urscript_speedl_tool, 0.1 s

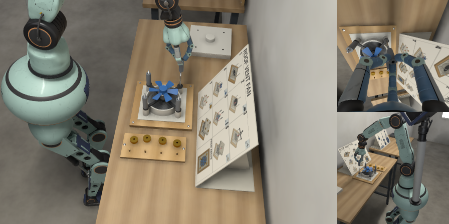R 58 878 984, 20 98 -6, 80 -20 -56, 12, tips 0 -13 146, 11 7 146, -14 7 146. Base. Camera 1071, 1 77 64, 100 -1 0

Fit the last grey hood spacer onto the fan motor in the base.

speedl(in_tool([0.007, -0.006, 0.010, 0.06, -0.11, -0.02]), a=5)
rq_move(255)
set_thumb([0.000, 0.000, 0.000])
set_index([0.000, 0.000, 0.000])
set_middle([0.000, 0.000, 0.000])
set_base([0.000, 0.000, 0.00])
